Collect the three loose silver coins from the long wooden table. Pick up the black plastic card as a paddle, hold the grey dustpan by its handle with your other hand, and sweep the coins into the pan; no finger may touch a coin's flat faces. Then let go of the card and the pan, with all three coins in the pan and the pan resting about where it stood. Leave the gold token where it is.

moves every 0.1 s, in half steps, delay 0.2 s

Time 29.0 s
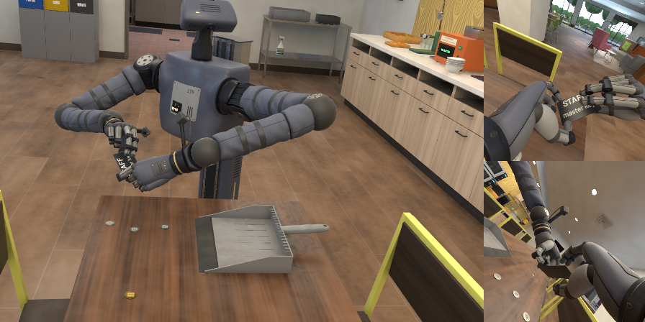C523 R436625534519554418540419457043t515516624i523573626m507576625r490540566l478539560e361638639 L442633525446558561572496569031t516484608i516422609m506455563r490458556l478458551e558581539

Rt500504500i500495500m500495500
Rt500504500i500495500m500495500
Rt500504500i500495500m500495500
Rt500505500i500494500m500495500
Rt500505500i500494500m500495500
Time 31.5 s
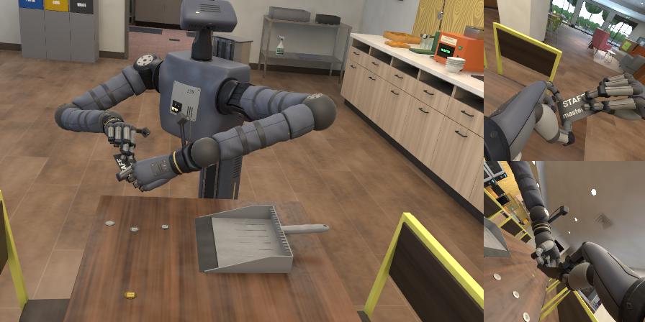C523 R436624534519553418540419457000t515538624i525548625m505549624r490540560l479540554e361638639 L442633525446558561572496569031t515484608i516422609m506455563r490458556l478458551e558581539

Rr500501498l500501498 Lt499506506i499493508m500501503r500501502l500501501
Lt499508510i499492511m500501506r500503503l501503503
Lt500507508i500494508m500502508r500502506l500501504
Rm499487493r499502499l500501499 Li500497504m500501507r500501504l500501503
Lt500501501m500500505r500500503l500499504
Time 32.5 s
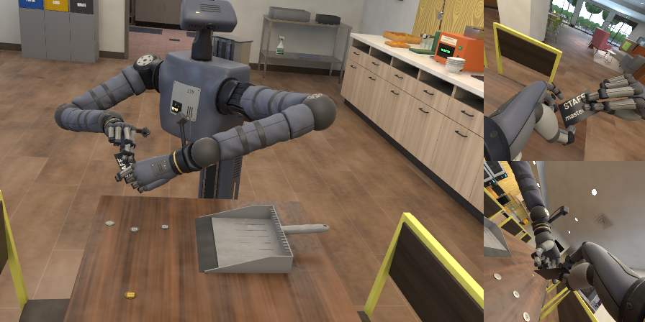C523 R436625534519554418540419457000t515539624i525548625m508550625r490543556l478542551e361638639 L442633525446558561572496569042t515492619i515414620m506456573r490460563l479461558e558581539

L516484485
L522476477r500500501
L527468470
Rt505529486m496487492 L534458465
L542450461
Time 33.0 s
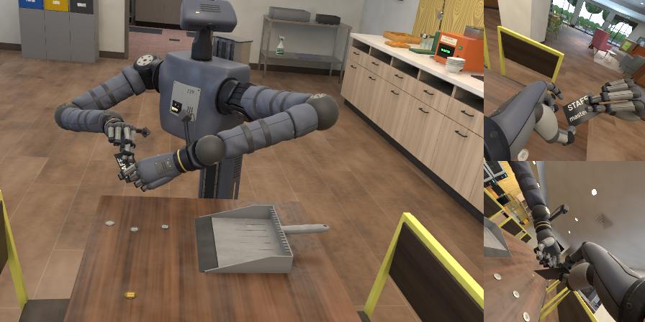C523 R436625534519554418540419457000t515539624i525548625m508550625r490543556l478542551e361638639 L446629522446559561572496569043t515493619i515414620m506457574r490460565l479461559e560581540

L544448461
L537456468
L525468476
L512484487
hold
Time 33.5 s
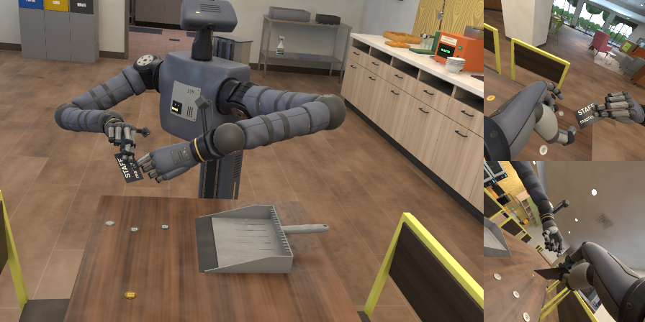C523 R436625534519554418540419457000t516539624i525548625m508550625r490543556l478542551e361638639 L456617512446558560572496569043t515493619i515414620m506457574r490460565l479461559e565582544

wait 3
Li500499500
Lt500502501i500497501m500500504r500500501
Lt501507504i502490504m499497520r500503511l501502505
Rt505530485m496486491 Lt499514505i504488505m498477542r498488541l501500526
Lt499516503i505485503m498445546r496456554l497477546
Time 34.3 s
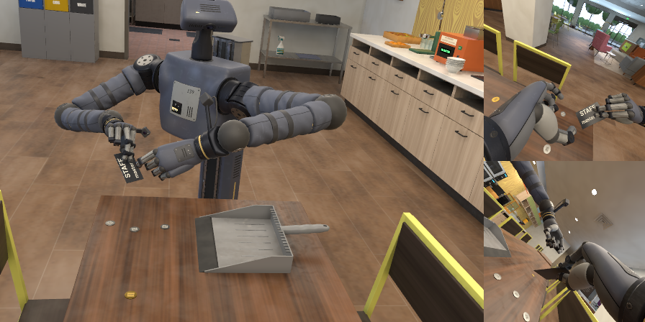C523 R436625534519554418540419457000t516539624i525548625m508550625r490543556l478542551e361638639 L458615510446558561572496569043t515493619i515413620m506457575r490460566l479461559e566582545

Lt500511501i504491501m499447531r496434543l490443541
Lt501506500i503495500m500462510r499450519l492440520
Lt501503500i501499500m500481500r501476502l496458499
Lr501488498l500481493
hold
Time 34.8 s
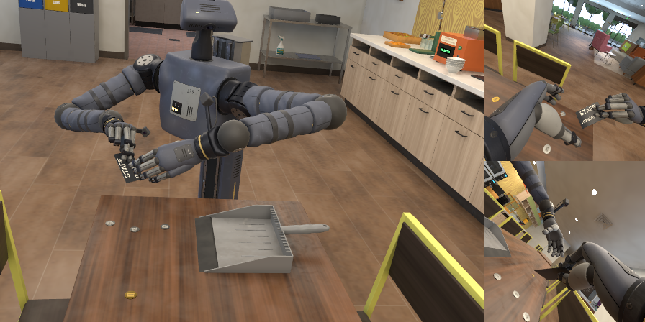C523 R436625534519554418540419457000t515539624i525548625m507550625r490543556l478542551e361638639 L458615510446558561573496569096t515511623i521395624m504403626r487405624l472415610e566582545

L503498500500500497500t500494501i500507501m500505499r500501498l501506503
L513500500496496495500t500489501i500512501m500512499r500510499l501507503
R503500500500500503500 L529500502493492492500t500486501i500513501m500512500r500511500l500507504
R506502499502500504500 L552500504491486486500t500487500i500511500m500513500r500512500l500509503
R507502498504498505500e492476491 L568502506487482480500t500488500i500511500m500513500r500512500l500512502
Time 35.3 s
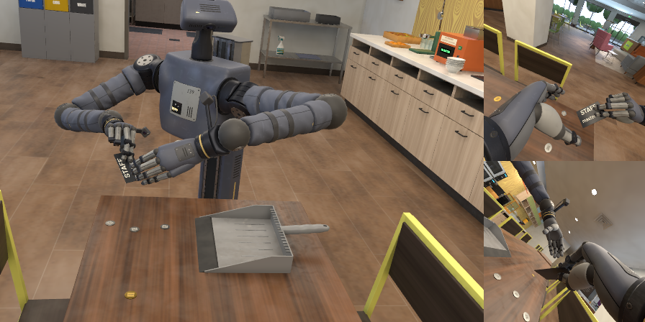C523 R436625534519554418540419457000t515539624i525548625m507550625r490543556l478542551e361638639 L459615510447560559572495570091t515507624i521402626m504400625r488400622l472404606e567582545

R507504498502496507500e490470490 L575502506484480478500t500487500i500511500m500512500r500511500
R505504496504496508500 L576504505484480478500t500488500i500511500m500512500r500512500l500505500
R508506496506496509500 L576506502485480476500t500495500i500501500m500501500r500505500l500501500e520606530
R509506494507494510500 L578504503484478475500t500486498i500506499m500503499r500505500l500503500e511582528
R511506496507494510500 L579504504484478475500t500501500i500501500m500501500r500503500
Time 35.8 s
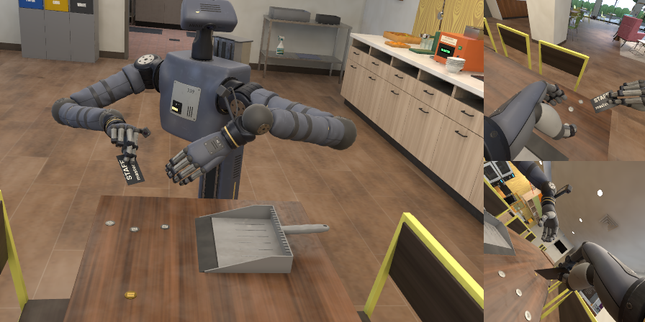C523 R438626533518557420546423456000t515539624i525548625m507550625r490543556l478542551e359632636 L477616511449575542558494581053t515487624i521419626m504419625r488418622l473418609e578602555

R511506496508494513500 L579504504484478475500t500491499i500508499m500505500
R512504494508494513500 L580504503484478475500t500504501i500501500m500503501
R511506496506494512500 L579506504484478475500t500494500i500503500m500501500
R511506496506494512500 L578506506486480475500t500504500i500498500m500501500
R511504496507496510500 L578504506486480475500t500503500i500499500
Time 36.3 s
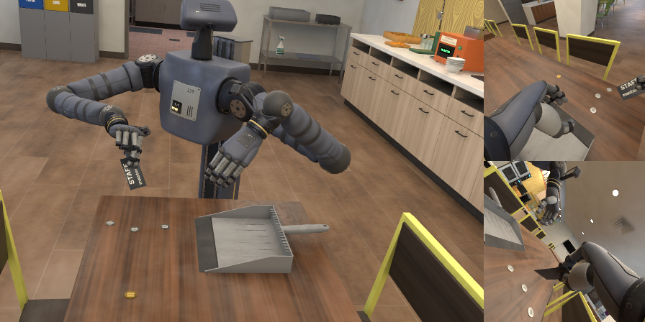C523 R440628532516564425556432454000t515539624i525548625m507550625r490543556l478542551e358620631 L498618510461590519538497593039t515479624i521426625m504423625r488423622l473421609e580621562

R511506496507496510500t506530485 L576506505484480475500
R511508496508494513500 L576508505484480475500
R511506496508494513500 L578506503485478474500
R511504496506494512500 L578506503485478474500e509518532
R512506494506494512500 L576506505485478476500e510520537
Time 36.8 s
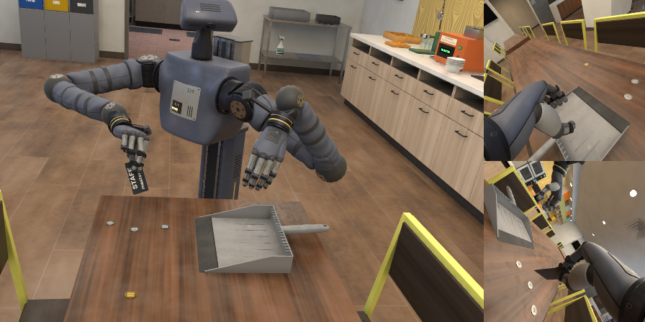C523 R443630530512570429566441453000t516539624i525548625m507550625r490543556l478542551e359608626 L520620511479598499518505598043t515482624i521424625m504424625r488424622l473421609e580631569

R512506494507494510500 L576506505485480476500
R511506496507494510500 L576506505484480475500
R511506496506494512500 L573510502485478476500
R511506496506494512500 L563514502486480479500
R509506494507496510500 L552522501489486482500
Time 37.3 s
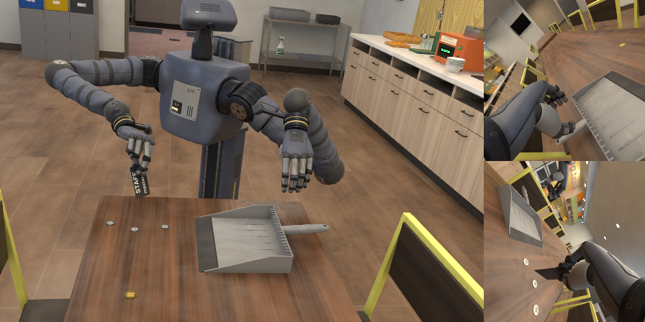C523 R446632529507575435574452453000t516539624i525548625m507550625r490543556l478542551e362596621 L542621511503598482500518598043t515482624i521424625m504424625r488424622l473421609e582638579

R510506497507496510500 L534536501494492488500
R508504496506496509500 L517548498496496495500
R505502496504496508500 L507554498498498499500
R504502498 L502552497e494520541
R503502500502500504500 L501540498
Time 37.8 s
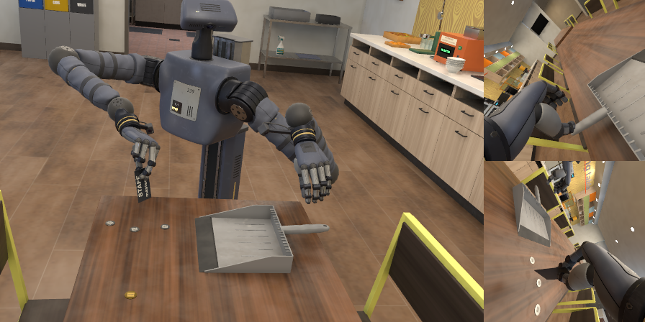C523 R449634528502579439581463454000t516539624i525548625m507550625r490543556l478542551e368583617 L555629511519595475492527596043t515482624i521424625m504424625r488424622l473421609e581645591

R503502500 L500524500
L500510500
hold
R499500502500498500500
hold
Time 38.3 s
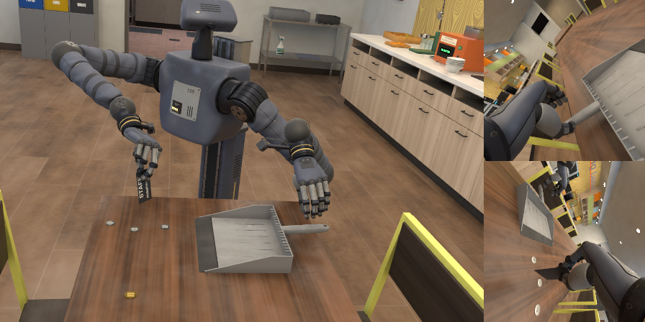C523 R449634528500580441582466455000t516539624i525548625m507550625r490543556l478542551e370580615 L556638510519595475491527596043t515482624i521424625m504424625r488424622l473421609e579649598

L500500500
L500502500
L497510500
L496520499
L498528499
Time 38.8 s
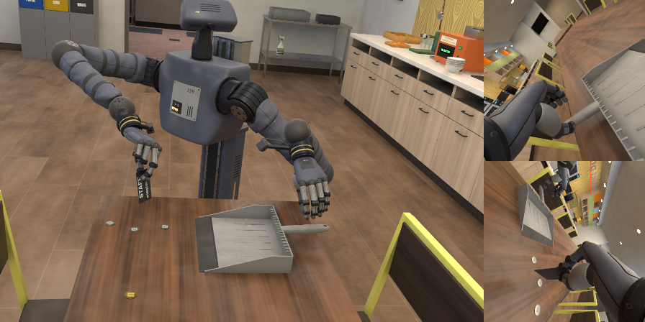C523 R449634528501580441583466455000t516539624i525548625m507550625r490543556l478542551e370579616 L556639510519595475491527596043t515482624i521424625m504424625r488424622l473421609e579649598

L500532500502498501500
L501532498
L500530497
L501524498
R500500500 L500516500
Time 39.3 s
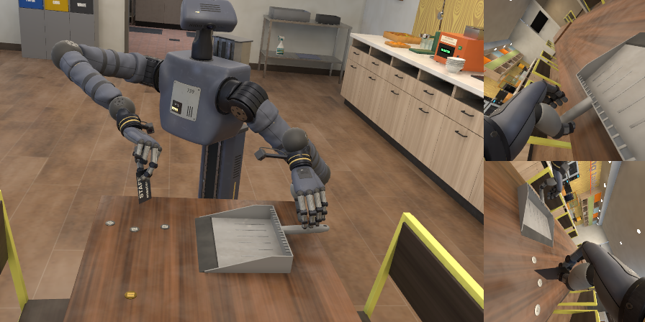C523 R449634528501580441583466455000t516539624i525548625m507550625r490543556l478542551e370579616 L555646510519595476490526596043t515482624i521424625m504424625r488424622l473421609e577652602

L500508500
hold
hold
Lt500499500r500501500l500499500
Lt500495500i500504500m500505500r500505500l500504500
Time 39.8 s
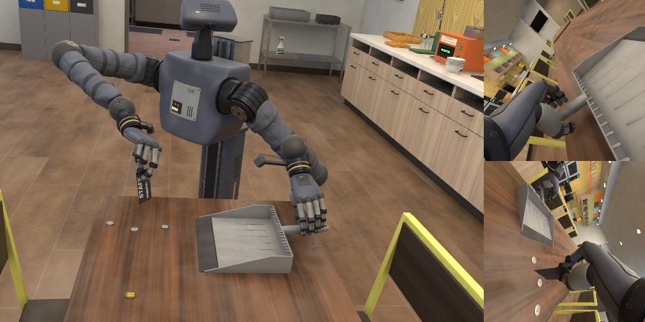C523 R449634528501580441583466455000t516539624i525548625m507550625r490543556l478542551e370579616 L555650510519595475490527596043t515482624i521424625m504424625r488424622l473421609e576653605

hold
Rt507531485i493484492 Li500504500r500505500
Lt500496500i500504500m500505500r500505500l500504500
Li500504500r500505500l500504500
Lt500497500i500504500m500505500r500505500l500504500
Lt500496500i500504500m500505500r500505500l500504500
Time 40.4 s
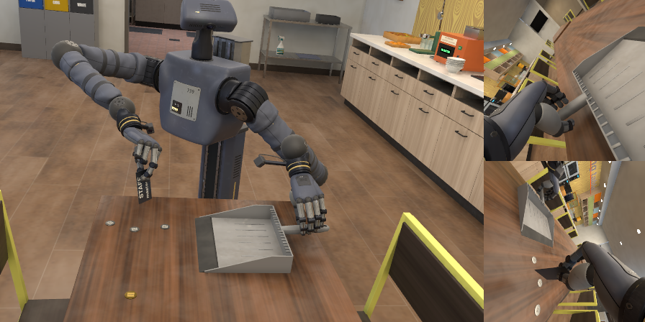C523 R449634528501580441583466455000t516539624i524548625m507550625r490543556l478542551e370579616 L555650510519595476490527596032t515477624i521430625m504431625r488431622l473426609e576653605

Li500504500m500505500r500505500l500505500
Lt500496500i500504500m500505500r500506500l500505500
Lt500496500i500504500m500505500r500506500l500505500
Lt500501500i500504500m500502500r500500499l500505500
Li500504500m500499500r500499499l500506500
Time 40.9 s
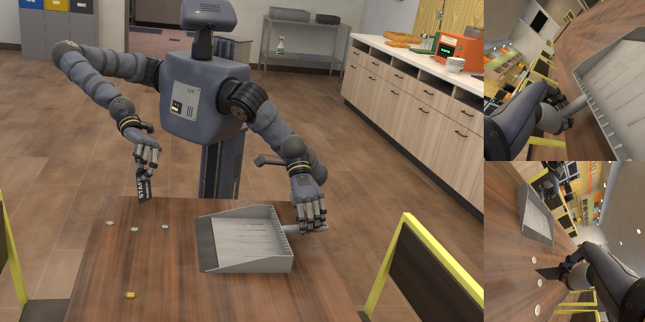C523 R449634528501580441583466455000t516539624i524548625m507550625r490543556l478542551e370579616 L555650510519595475490527596022t515473624i521436625m504437625r488437622l473433610e576653605

Li500504500l500506500
Lt500496500i501500500m500501500
Lt500491498i500501499m500503499
Lt501487497i500504498m500504499r500501500
Lt501487497i499506498m500504499
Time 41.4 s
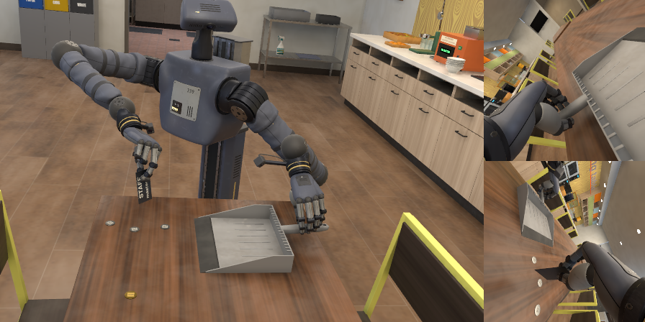C523 R449634528501580441583466455000t516539624i524548625m507550625r490543556l478542551e370579616 L555650510519595476490527596021t515474625i521438626m504438626r488437621l472441610e576653605

Li499507498m500505498l500501500
Lr500502499
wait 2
R510506493 L503496500497500508500
R523512482 L505492496496502515500
R535520474 L496492479498510513500
R539524472 L480492460497520510500
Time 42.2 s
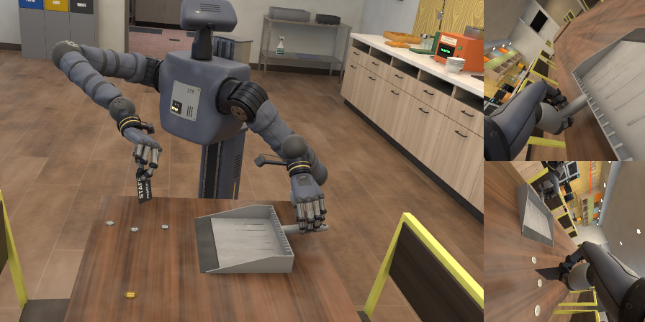C523 R450635527501580441583466455000t516539624i524548625m507550625r490543556l478542551e371580615 L555650510517595475490527596019t515472624i520438625m504438625r487437621l472442609e576654605

R528530479 L466496445498526506500
R514530488 L458496436499530502500e515474446
R504526495 L456496435500532500500
R502518501 L456496435500534500500
R500508503 L458496433499534502500
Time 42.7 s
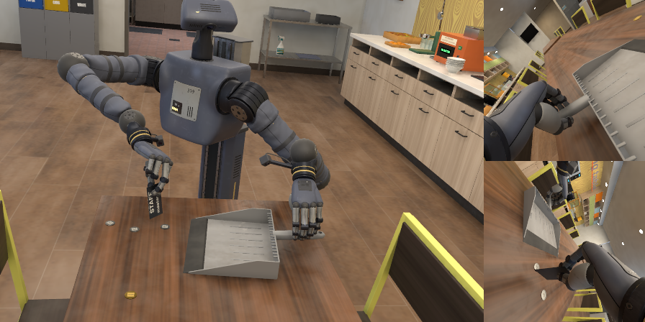C523 R458642521501581441583467455000t516539624i524548625m507550625r490543556l478542551e377588608 L549649498504596472506527596019t515472624i520438625m504439625r487438621l472442609e577651596

L458498433499532502500
L456498432500532500500
Rt506531485i494484492m498487492 L456498432498532499500
L456498432497532500500r500500501
R500500500 L458498433499532502500
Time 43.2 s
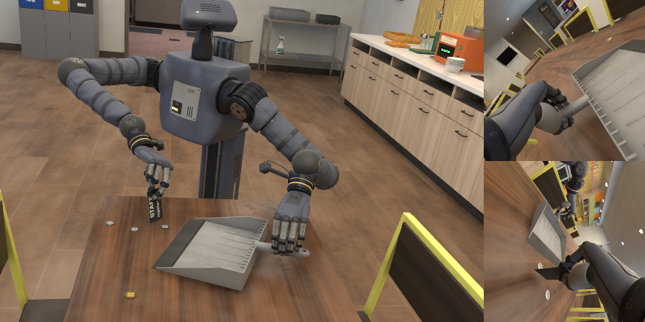C523 R458644521501580441583466455000t516539624i524548625m507550625r490543556l478542551e377590608 L537649479496596474536526590019t515472624i520438625m504439625r487438621l473442609e579641579

L460500443499528502500
L465502456497524500500r500502499l499500500
L474508481495514496500e497476478
L482512501495504494500
L484508511492500491500
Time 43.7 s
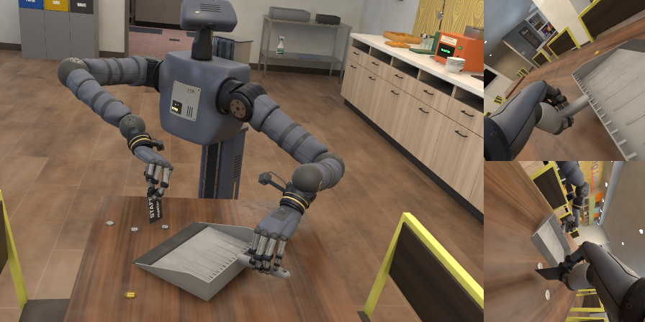C523 R458644521501580441583466455000t516539624i525548625m506550625r490543556l478542551e377590607 L526649463489596475559527576019t516472624i520438625m504439625r487438622l472442609e577629563

L485502514490500490500
L487498510493500490500
L490496507494500491500
hold
hold
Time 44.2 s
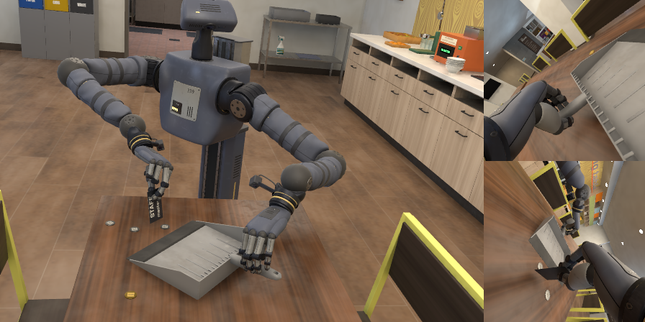C523 R458644521501580441583466455000t516539624i525548625m506550625r490543556l478542551e377590607 L522650464496595469562527574019t516472624i520438625m504439625r487438621l472442609e578628563

Lt499488497r500501500l501500500
L500498500
R500500500501502498500
R498502499506508495500
R498506499510512493500
R498510499509510494500
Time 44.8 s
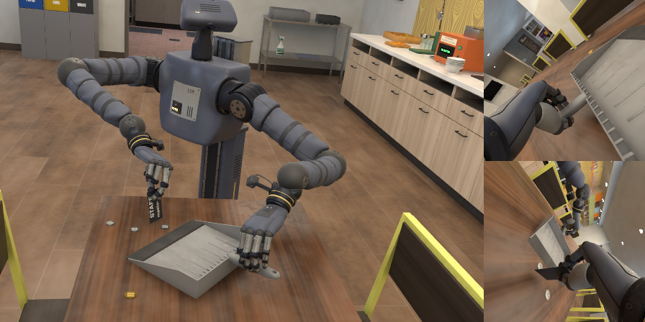C523 R458644521501581441582466455000t516539624i525548625m506550625r490543556l478542551e377591607 L521650464498595468563526573019t516472624i520438625m504439625r487438621l473442609e578627563

R498510499505506496500
R498510499504506498500
R498510499
R499512502
R500498500
